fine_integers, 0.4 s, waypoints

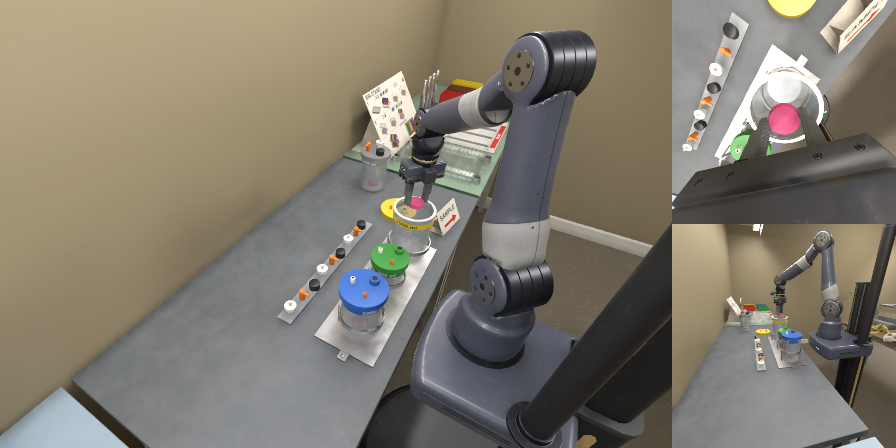R 333 -254 1070, 0 0 -100, -64 -77 0, 43. Base. Camera 114 561 1636, 39 -67 -63, -86 -52 2
33259,-25392,107037,29523,-10700,51,4267,0,0,0

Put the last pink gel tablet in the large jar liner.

33071,-25723,103812,29524,-10697,47,3988,2,5,0
